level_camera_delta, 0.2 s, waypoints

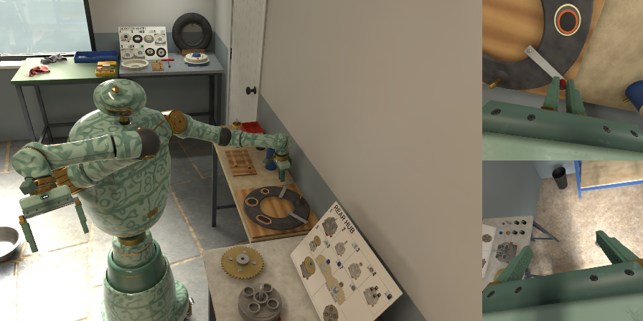R -415 687 666, 40 73 -56, -87 11 -48, 110. L 254 1049 1472, 11 99 3, -26 0 97, 13. Base. Camera 1131, 3 54 84, 100 -5 0

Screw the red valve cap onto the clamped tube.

R500500499500500500500 L560490420500502499495 B500500499
